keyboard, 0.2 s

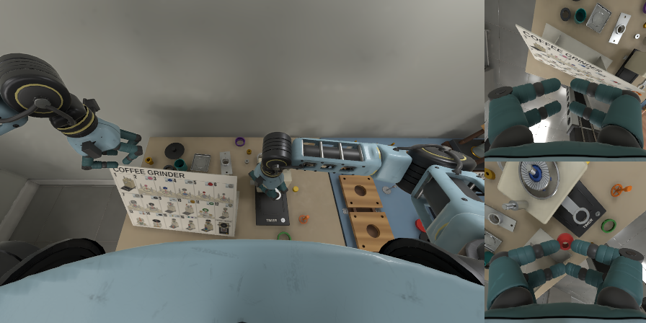R 79 567 209, 0 100 0, 65 0 -76, 12, tips 19 -14 109, 19 14 109, -19 6 108, -19 -6 108. L -298 397 215, 0 100 0, 94 0 34, 11, tips 19 14 109, 19 -13 109, -19 -13 109, -19 13 109. Base. Head 0 62. Camera 1524, 0 88 47, 100 0 0

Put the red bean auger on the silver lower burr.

R> d17 r1 w34 q11 x12 L> x1
